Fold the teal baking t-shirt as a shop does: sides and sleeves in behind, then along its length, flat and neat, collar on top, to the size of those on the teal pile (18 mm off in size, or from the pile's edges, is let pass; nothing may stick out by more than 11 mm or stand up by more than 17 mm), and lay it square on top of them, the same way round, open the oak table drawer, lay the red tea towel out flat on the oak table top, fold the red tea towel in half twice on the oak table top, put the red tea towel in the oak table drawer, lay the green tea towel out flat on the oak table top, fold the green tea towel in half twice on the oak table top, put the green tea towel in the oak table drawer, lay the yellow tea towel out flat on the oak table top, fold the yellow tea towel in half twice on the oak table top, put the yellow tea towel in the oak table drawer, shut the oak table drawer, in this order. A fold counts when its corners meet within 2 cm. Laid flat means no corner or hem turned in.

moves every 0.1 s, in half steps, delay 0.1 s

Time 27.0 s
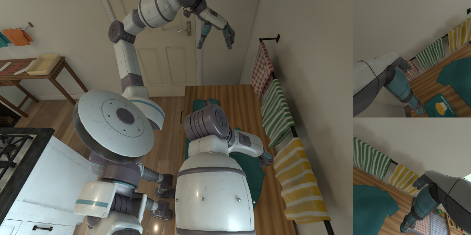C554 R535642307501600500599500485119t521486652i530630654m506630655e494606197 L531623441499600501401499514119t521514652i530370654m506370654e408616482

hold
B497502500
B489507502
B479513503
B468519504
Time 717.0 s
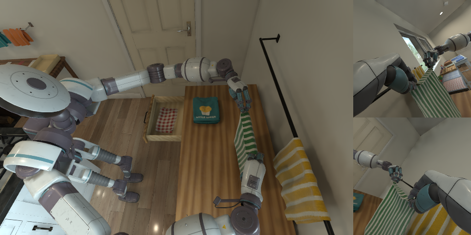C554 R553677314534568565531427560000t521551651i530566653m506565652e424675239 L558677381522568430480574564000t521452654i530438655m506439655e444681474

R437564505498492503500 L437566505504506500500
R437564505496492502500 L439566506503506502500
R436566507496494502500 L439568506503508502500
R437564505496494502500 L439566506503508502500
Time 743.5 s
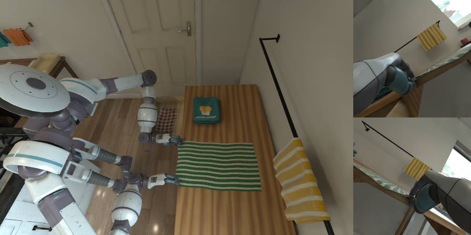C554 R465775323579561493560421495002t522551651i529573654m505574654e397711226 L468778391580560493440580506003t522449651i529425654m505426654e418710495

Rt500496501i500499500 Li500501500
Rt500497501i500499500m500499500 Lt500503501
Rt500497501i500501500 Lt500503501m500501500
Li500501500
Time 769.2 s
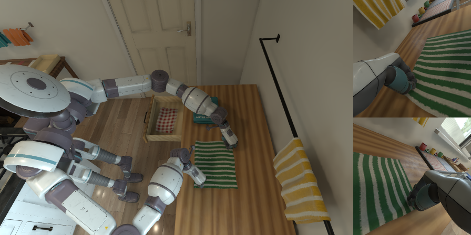C554 R500771322501600499565499424000t520552653i531562655m506561654e426690247 L552774379501600499435501576000t520448652i530436654m506439653e448689462

L500504500
L500506500
hold
R500504500 L500504500
hold
R502502497500496500500 L495504504500496500500
R505502492500490500500 L487504509500492500500
R511502486500484500500 L479504515500486500500
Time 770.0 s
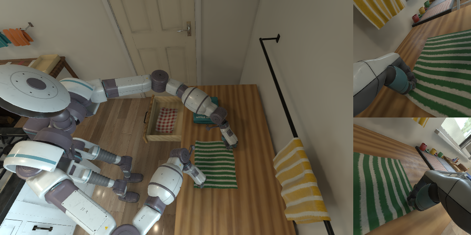C554 R501771322501600499566498425000t520552653i531562655m506560654e426690246 L552774379501600499434501575000t520448652i530437654m506439653e447689463

R516502482500480500500 L471504519500478500500
R520502480500476500500 L464506522501474503500
R523502479502472501500 L457506522501472503500
R526502479502470501500 L455506521500470500500
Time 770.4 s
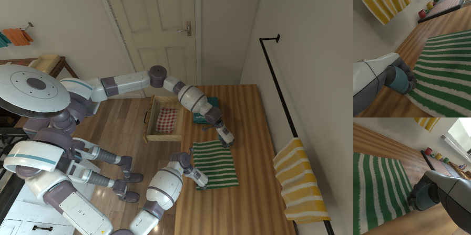C554 R504771318501600498578498437000t520552653i531562655m506560654e423688241 L545774383500600499422501562000t520448652i530437654m506439653e443685474

R526502481501468498500 L452506519500470500500
R528502482501468498500 L451506516502470501500
R529502485501470498500 L451506516502470501500
R530502486503470499500 L451506514502470501500
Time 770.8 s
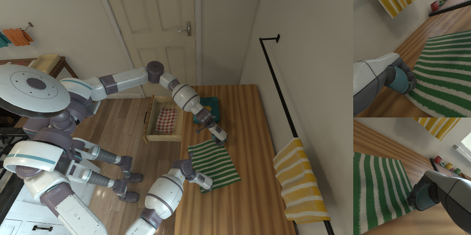C554 R509771315501600498589499455000t520552653i531562655m506560654e420686237 L536774387501600499411501546000t520448652i530437654m506439653e440684481

R531502489502470501500 L450506511502470501500
R523502494500478500500 L465506506502478501500
L486506503
L497506501
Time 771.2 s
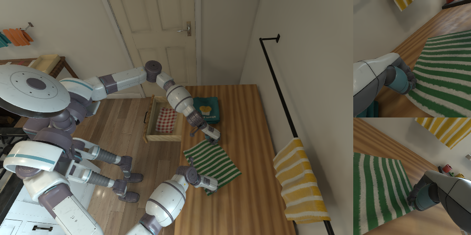C554 R515771313500600499596499473000t520552653i531562655m506560654e418685234 L527774389502600499404502527000t520447652i530437654m506439653e435687486

hold
R501502498 L497506501
R511502498503492499500 L483506501501490503500
R524504496503480499500 L463506502501478503500
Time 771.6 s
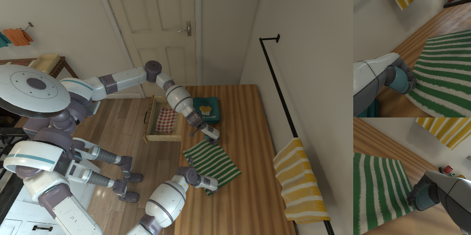C554 R515771313501600499597499475000t520552653i531562655m506560654e418685234 L526774389501600499403501526000t520447652i530437654m506439653e435687486

R530502498503472499500 L451506502502470501500
R531502501500470500500 L448506502502468501500
R532502502500470500500 L448506500502470501500
R530502505501470498500 L447506497502470501500
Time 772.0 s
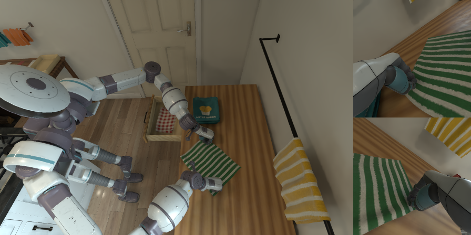C554 R521771312501600500600499495000t520552653i531562655m506560654e417684233 L516774389501600499400501504000t520447652i530437654m506439653e433690488

R532502506503470499500 L448506493502470501500
R531502508503470499500 L450506489502470501500
R531502511501470498500 L451506487502470501500
R530502512501470498500 L451506487502470504500
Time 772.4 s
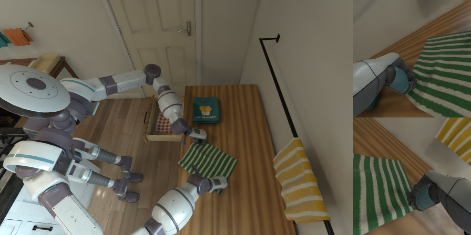C554 R528771314501600500598499517000t520552653i531562655m506560654e419682235 L505774388501600499402501482000t520447652i530437654m506439653e432695487

R530502517500470500500 L450506485502468504500
R527502517500470500500 L451506480502468501500
R528502520501470498500 L454506480502470501500
R526502522503470499500 L456506476503470502500
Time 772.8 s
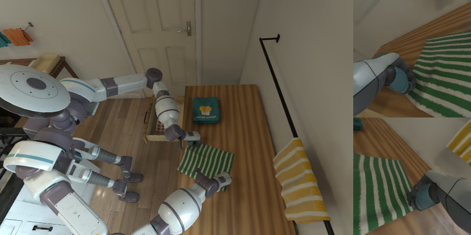C554 R534771317501600500592499539000t520552653i531562655m506560654e423681239 L495773384502600499408501460000t520447652i530437654m506439653e434700483

R524502522502472501500 L459506476503472502500
R520502520500474500500 L461506475502474504500
R515502517500480500500 L469506482502478504500
R512502515501484498500 L478506486502484501500
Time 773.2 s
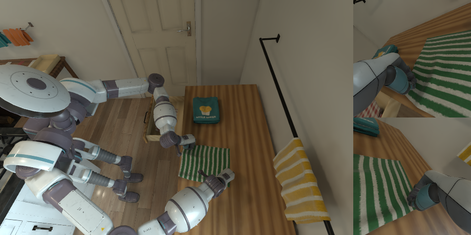C554 R539771322501600501581499558000t520552653i531562655m506560654e428683246 L486773379501600500419501441000t520447652i530437654m506439653e436707473

R506502509 L487506491502492501500
R503502502500496500500
L498506499
R500502500
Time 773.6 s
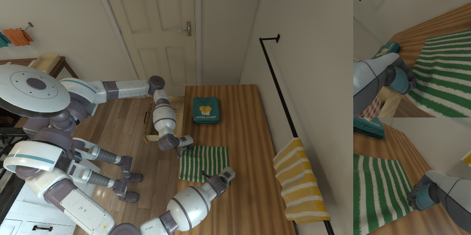C554 R539771323501600501578499562000t520552653i531562655m506560654e428684247 L485773378501600501422501438000t520447652i530437654m506439653e437708472

hold
R500496500500502500500 L500500500
R500488500 L498494499
R497476501501502498500 L498486499503504499500
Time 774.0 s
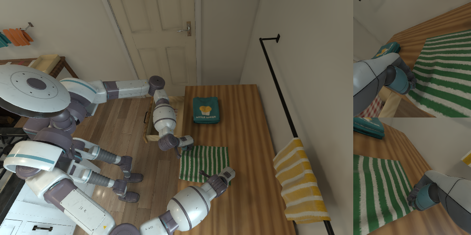C554 R539770323501600501579499562000t520552653i531562655m506560654e428684247 L485773378501600501422501438000t520447652i530437654m506439653e437708471

R496468500502504497500 L498478499501506498500
R491470499502508497500t503514495i498490496m500497498 L497476501502510497500t503488496i499509496m501502499
R484478499503510495500t502508498i499495498m500500499 L497482501504514493500t502495499i500504498m500499500e502478511
R473482502505512492500t502498500i500507501m500506500 L497488501505520489500t502505501i500495500m500492501
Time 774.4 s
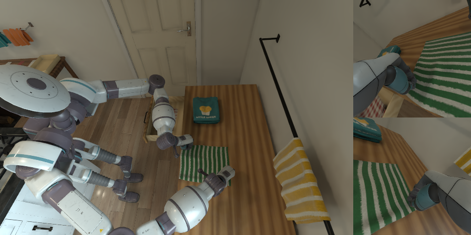C554 R538764323503600502581496558000t520552653i530563655m506561654e427681244 L484769378503600503418504443000t520448652i530436654m506439653e437706472

R460484503506516490500i500505501m500504501e469484456 L494490501506524487500t501503501i500496500m500495501
R444488506508518488500t501496500i500505500m500505501e462496452 L489492502506524487500t501506501i500495500m500493501
R434486507506516487500t500498501i499499499m500502501 L489490502506526487500t501503501i500498501m500498501
R425488509506516490500t500496501i500502499m500505500 L488492504506526487500t500506500i500495500m500495500
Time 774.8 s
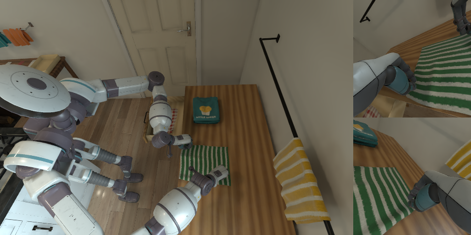C554 R527760325514599506587485547000t521549653i530568655m506567655e417680232 L483766378514599506409515461002t521453653i530431655m506431654e436701478

R422492510506518490500t500499500i500500499m500501499 L487496506506526487500t500502500i500499500m500499500
R422496510508518488500t500496500i500504500m500504500 L488498507504526486500t500504500i500496500m500496500e486484529
R424498508506518487500t500499500i500501500m500501500 L488500504503526488500t500501500i500499500m500499500e485484531
R424504508503518488500t500496500i500503500m500504500 L487502506503524488500t500504500i500496500m500495500e481488533
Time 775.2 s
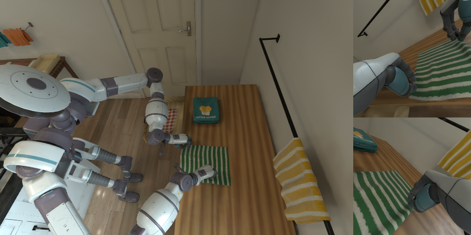C554 R513759326522597508591476535003t521546653i530570655m506570654e408687225 L481765379524597506406525478008t521456653i530428655m506428654e434699482

R422506510503518488500t500499500i500501500m500501500 L486502507500524488500t500501500i500499500m500499500e476490537
R420510510503520488500t500496500i500504500m500504500 L486506510499524487500t500504500i500496500m500496500e471492541
R418514509503520485500t500499500i500501500m500501500 L485508509499526487500t500501500i500499500m500499500e468494542
R415518510503520485500t500496500i500504500m500504500e459550493 L483510508499526487500t500504500i500496500m500496500e468494542
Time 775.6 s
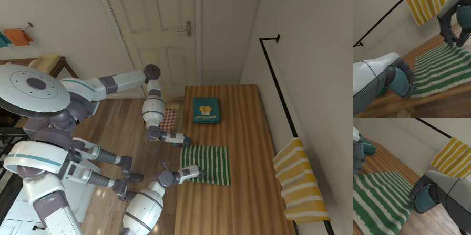C554 R496759328533594507592466521009t521543653i530572654m506573654e397697220 L478766381534594502406534495014t521459653i530425655m506425654e429697490

R412520508501520487500t501500500i500501500m500501500e463550498 L481512507499526487500t501501500i500499500m500499500e467494540
R416522508500518488500t501496500i500504500m500503500e467550503 L483514508499524490500t501504500i500496500m500496500
R424524508500516488500t500499500i500501500m500500501e472548506 L483514508498520492500t500501500i500499500m500499500
R439522506501514491500t500496500i500504500m500504500 L486510507498516492500t500504500i500496500m500496500
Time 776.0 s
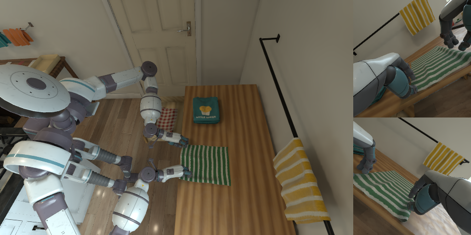C554 R478763330544590504589456508014t522541653i530575654m506575654e389708219 L475768382541591495410542512020t522462653i530422655m506421654e423695498

R456518505499510494500t500494500i500506500m500506500 L490508505499512494500t500507500i500494500m500494500
R475512503t500491500i500509500m500510500 L496506502t500510500i500491500m500491500
Rt500489500i500510500m500511500 Lt500510500i500490500m500491500
R501504498500502500500t500491500i500508500
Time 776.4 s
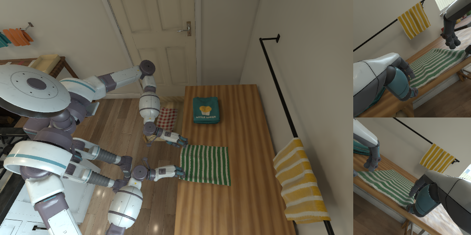C554 R470765331548588502588452503032t521532653i530585654m506585655e385715220 L473769383544590491412545518039t521472653i530412655m506412654e419695502

R501502498 Li500497500
hold
hold
R501502503499500502500 L499502502
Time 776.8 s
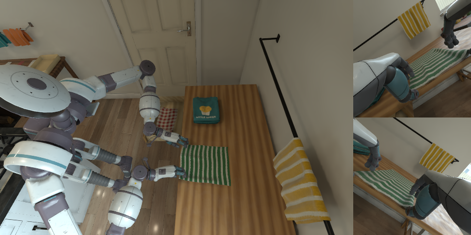C554 R470765331548588502588452502042t521527653i530589654m506589654e385715220 L473769383544590491412544518045t521475653i530409655m506410654e419695502

R501506506 L501504503
R502510508t500499500i500501500m500501500 L502508501
R503514509499500502500t500501500i499500500m500501500 L502512501m500499500
R503516509t500499500i500501500m500502500 L502514501i500499500
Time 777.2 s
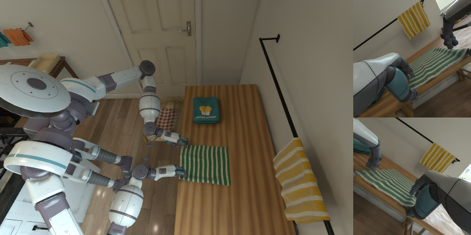C554 R471767332547588501588453502043t521526653i530590654m506590654e385716221 L473771383543590491412544518045t521475653i530409655m506410654e419696502

R502516508501500503500m500501500e507502507 L501514503
R501516503 L499512502
R501516498 L500512500
R498520496 L500516500
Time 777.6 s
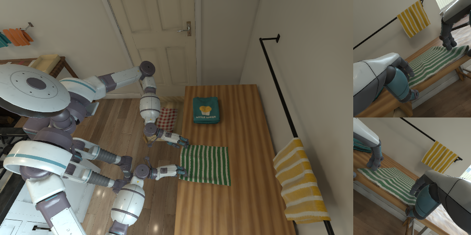C554 R471770333546589501589454502044t521526653i530590654m506591654e387717222 L473774383544590491412544518046t521475653i530408655m506409654e418697502

R498518496 L500514500
R499516494 L500512500
R500512493 L500510500e504500498
R500510493 L500508500
